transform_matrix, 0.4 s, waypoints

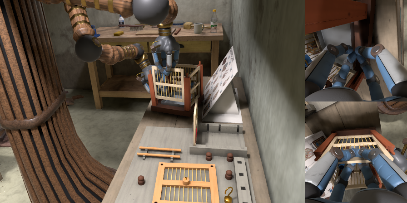R 537 96 235, 0 0 -100, -29 96 0, 0, tips 0 -7 178, 5 0 176, 0 7 177, -9 6 178. L 506 217 57, 48 -26 -84, -85 -36 -37, 0, tips 0 10 177, 18 -7 180, 1 -8 177, -13 0 179. Camera 584 -1123 673, -9 89 -44, 100 7 -7
right matrix: -0.957 -0.291 -0.002 0.537 -0.291 0.957 -0.002 0.096 0.003 -0.001 -1.000 0.235; gripper: 0.000; thumb: 0.000 -0.007 0.178; index: 0.005 0.000 0.176; middle: 0.000 0.007 0.177; ring: -0.009 0.006 0.178
left matrix: 0.206 -0.854 0.478 0.506 -0.896 -0.361 -0.258 0.217 0.393 -0.375 -0.840 0.057; gripper: 0.000; thumb: 0.000 0.010 0.177; index: 0.018 -0.007 0.180; middle: 0.001 -0.008 0.177; ring: -0.013 0.000 0.179

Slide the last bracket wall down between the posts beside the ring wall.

right matrix: -0.954 -0.301 -0.007 0.538 -0.301 0.954 0.001 0.095 0.006 0.002 -1.000 0.239; thumb: 0.000 -0.005 0.176; index: 0.001 0.000 0.173; middle: 0.000 0.002 0.175; ring: -0.004 0.005 0.175
left matrix: 0.225 -0.859 0.460 0.507 -0.904 -0.360 -0.229 0.219 0.362 -0.364 -0.858 0.041; thumb: 0.000 0.009 0.177; index: 0.006 0.002 0.176; middle: 0.000 -0.006 0.176; ring: -0.009 0.000 0.177
